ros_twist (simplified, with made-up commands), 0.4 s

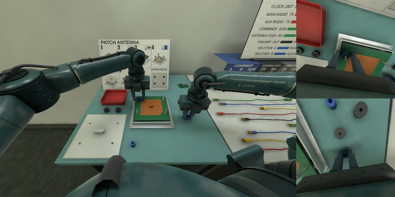R 336 -283 815, 0 0 -100, -27 -96 0, 19. L 489 -83 851, 0 0 -100, -27 -96 0, 36. Base. Head -16 42. Camera 110 -23 1194, 71 -21 -67, -28 -96 0

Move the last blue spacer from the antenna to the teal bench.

right_twist: {linear: {x: 0.000, y: 0.000, z: 0.002}, angular: {x: 0.00, y: 0.00, z: 0.00}}
right_gripper: {position: 0.036}
left_twist: {linear: {x: 0.000, y: 0.000, z: 0.000}, angular: {x: 0.00, y: 0.00, z: 0.00}}
left_gripper: {position: 0.012}
cmd_vel: {linear: {x: 0.000, y: 0.000}, angular: {z: 0.000}}
head: {pan: 0.00, tilt: 0.00}
